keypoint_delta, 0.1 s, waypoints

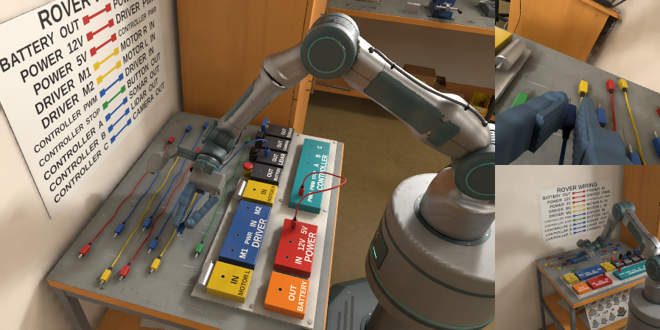R -123 676 577, -33 40 -86, -94 -13 30, 11. Base. Camera 726, 4 65 76, 100 -5 0

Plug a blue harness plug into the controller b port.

R500500499489500505510502498 B501500500
